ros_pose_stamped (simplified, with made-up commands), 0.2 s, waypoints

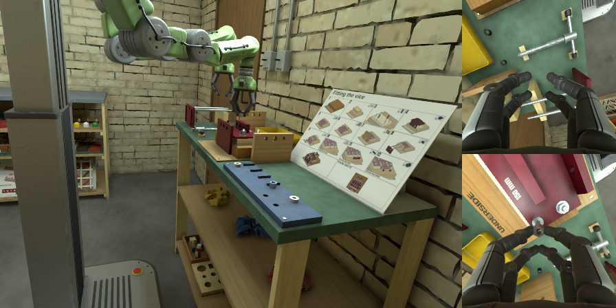R 568 93 982, -1 -2 -100, -85 53 0, 12, tips 19 -14 146, 18 14 146, -18 4 147, -18 -6 146. L 557 317 1039, 0 0 -100, -94 35 0, 24, tips 18 20 146, 18 -20 147, -18 -20 147, -18 19 146. Base. Camera 92 -975 1153, 37 88 -29, 93 -36 8
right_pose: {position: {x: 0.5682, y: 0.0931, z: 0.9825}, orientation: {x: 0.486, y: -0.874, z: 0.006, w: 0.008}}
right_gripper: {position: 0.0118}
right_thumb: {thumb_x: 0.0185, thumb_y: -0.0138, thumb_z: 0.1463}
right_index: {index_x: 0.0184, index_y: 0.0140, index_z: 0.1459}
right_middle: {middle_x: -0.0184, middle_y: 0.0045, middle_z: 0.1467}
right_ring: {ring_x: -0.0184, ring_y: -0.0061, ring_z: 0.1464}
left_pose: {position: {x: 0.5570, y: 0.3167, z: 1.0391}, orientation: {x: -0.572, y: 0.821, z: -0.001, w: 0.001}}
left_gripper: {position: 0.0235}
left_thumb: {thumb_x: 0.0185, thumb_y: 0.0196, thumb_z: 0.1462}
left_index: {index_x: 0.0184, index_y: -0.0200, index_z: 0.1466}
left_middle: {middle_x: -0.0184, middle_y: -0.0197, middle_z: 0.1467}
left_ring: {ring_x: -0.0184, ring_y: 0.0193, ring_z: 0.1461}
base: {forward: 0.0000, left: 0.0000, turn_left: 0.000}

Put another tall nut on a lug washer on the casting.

right_pose: {position: {x: 0.5697, y: 0.0944, z: 0.9736}, orientation: {x: 0.486, y: -0.874, z: 0.004, w: 0.003}}
right_gripper: {position: 0.0000}
right_thumb: {thumb_x: 0.0185, thumb_y: -0.0031, thumb_z: 0.1420}
right_index: {index_x: 0.0184, index_y: -0.0015, index_z: 0.1391}
right_middle: {middle_x: -0.0184, middle_y: -0.0132, middle_z: 0.1377}
right_ring: {ring_x: -0.0184, ring_y: 0.0108, ring_z: 0.1378}
left_pose: {position: {x: 0.5568, y: 0.3163, z: 1.0392}, orientation: {x: -0.572, y: 0.821, z: 0.000, w: 0.001}}
left_gripper: {position: 0.0234}
left_index: {index_x: 0.0184, index_y: -0.0199, index_z: 0.1466}
left_middle: {middle_x: -0.0184, middle_y: -0.0201, middle_z: 0.1468}
left_ring: {ring_x: -0.0184, ring_y: 0.0194, ring_z: 0.1460}
base: {forward: 0.0000, left: 0.0001, turn_left: 0.000}
